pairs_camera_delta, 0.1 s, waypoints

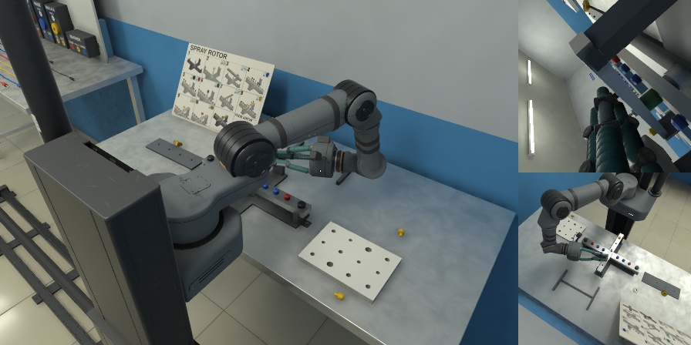R 26 -52 1148, -95 -9 30, 12 78 61, 18. Base. Camera 777, -1 -79 -61

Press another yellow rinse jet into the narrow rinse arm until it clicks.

position x=+0 y=+1 z=+1 rotation rx=-0.1 ry=+0.3 rz=-0.2 grip=-10 | base forward=+0 left=+0 turn_left=+0.0
